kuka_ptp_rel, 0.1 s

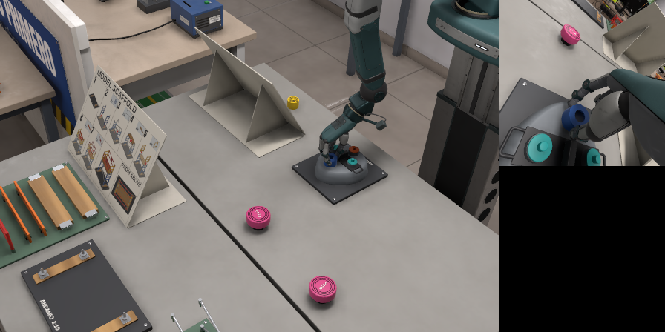R joints 17 78 119 -53 1, 436 -98 83, -1 1 -100, 95 -30 -1, 12, tips 6 26 126, 33 63 125, 6 45 70. Torso joints 923. Base. Camera 1435 915 1269, -43 -62 -66, -82 57 0

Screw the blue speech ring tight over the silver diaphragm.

GRIP(0.0)
SET_index({index_x -1.4, index_y 0.6, index_z -0.7})
